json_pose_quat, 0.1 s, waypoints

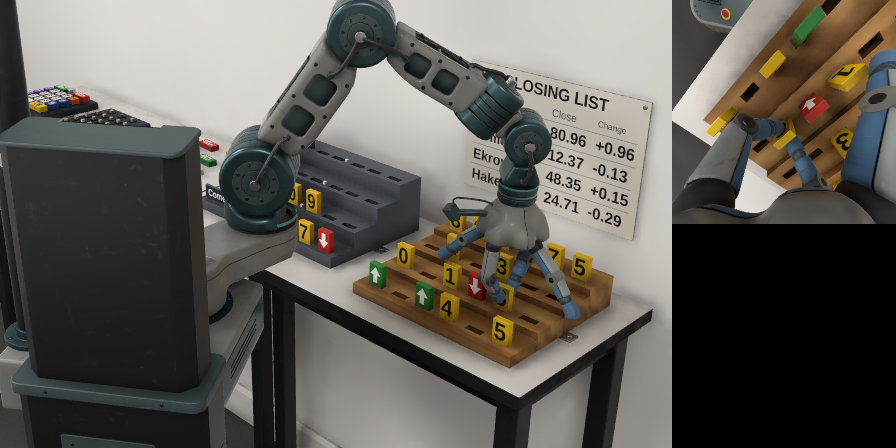R 260 -469 23, 3 4 -100, 82 -57 1, 8, tips 0 -14 157, 124 0 138, 0 13 158, -124 0 138. Base. Camera -1149 -449 764, 90 16 -41, 18 -98 1
{"arm": {"position": [0.260, -0.469, 0.023], "rotation": [0.009, -0.887, -0.462, -0.024], "gripper": 0.008, "thumb": [0.000, -0.014, 0.157], "index": [0.124, 0.000, 0.138], "middle": [0.000, 0.013, 0.158], "ring": [-0.124, 0.000, 0.138]}, "base": [0.000, 0.000, 0.000]}

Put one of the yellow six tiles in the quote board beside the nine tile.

{"arm": {"position": [0.259, -0.468, 0.046], "gripper": 0.000, "thumb": [0.000, -0.009, 0.154], "middle": [0.000, 0.006, 0.155]}}
